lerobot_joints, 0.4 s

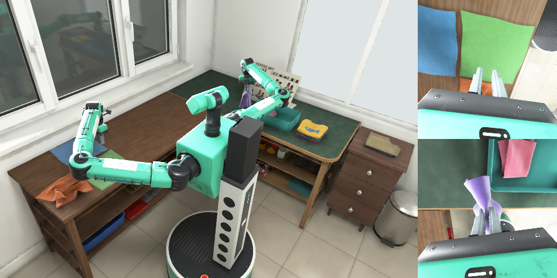R joints 71 113 -60 87 -88 110 -125, 238 -792 970, -15 -2 -99, -97 -17 15, 8. L joints 99 38 -86 89 97 -99 -43, 636 201 948, 0 -1 -100, -100 9 0, 18. Torso joints 479. Base. Camera -528 1008 1963, 41 -69 -60, -84 -54 5
{"right_j1.pos": 71.3, "right_j2.pos": 112.7, "right_j3.pos": -60.0, "right_j4.pos": 86.9, "right_j5.pos": -88.0, "right_j6.pos": 110.0, "right_j7.pos": -124.6, "right_grip.pos": 8, "left_j1.pos": 99.2, "left_j2.pos": 37.9, "left_j3.pos": -86.1, "left_j4.pos": 89.2, "left_j5.pos": 97.4, "left_j6.pos": -99.2, "left_j7.pos": -43.0, "left_grip.pos": 17, "t1.pos": 479.4, "forward.pos": 0.0, "left.pos": 0.0, "turn_left.pos": 0.0}

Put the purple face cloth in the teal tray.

{"right_j1.pos": 57.9, "right_j2.pos": 120.6, "right_j3.pos": -60.5, "right_j4.pos": 82.1, "right_j5.pos": -81.7, "right_j6.pos": 101.9, "right_j7.pos": -128.5, "right_grip.pos": 4, "left_j1.pos": 99.1, "left_j2.pos": 37.9, "left_j3.pos": -86.2, "left_j4.pos": 89.2, "left_j5.pos": 97.3, "left_j6.pos": -99.0, "left_j7.pos": -43.0, "left_grip.pos": 17, "t1.pos": 481.1, "forward.pos": 0.0, "left.pos": -0.1, "turn_left.pos": 0.0}
